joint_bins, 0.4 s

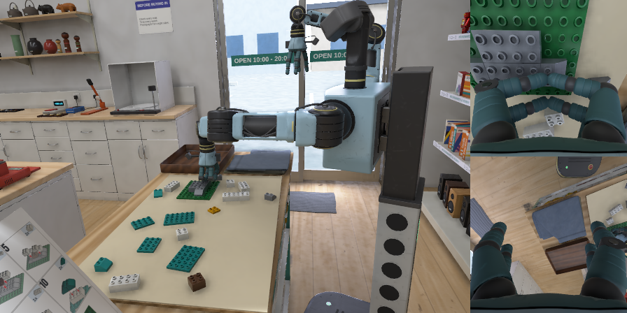R joints 2 140 27 92 -36 107 113, 361 -311 425, 0 0 -100, 0 100 0, 112, tips 19 -66 131, 19 66 131, -19 66 131, -19 -66 131. L joints 92 21 -106 70 -83 76 -22, 558 110 29, 0 0 -100, 35 -94 0, 0, tips 19 6 108, 19 -8 108, -19 -7 108, -19 6 108. Torso joints 650. Base. Camera -171 1039 518, 52 -80 -31, -85 -53 -6

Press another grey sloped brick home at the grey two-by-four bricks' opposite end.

129 128 128 129 128 128 128 255 128 128 128 128 128 128 128 128 128 128 128 128 128 128 128 128 128 128 128 10 128 133 129 128 126 129 128 124 129 128 133 129 128 128 128 128
